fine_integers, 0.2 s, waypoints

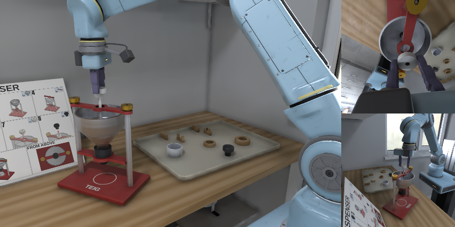R 555 246 287, 0 -1 -100, 75 -66 0, 35. Base. Camera -119 508 441, 77 -57 -30, -59 -81 1
55496,24586,28679,28583,12901,-41,3471,0,0,0

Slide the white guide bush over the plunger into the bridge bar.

55542,24566,28110,28578,12901,-47,0,1,11,0
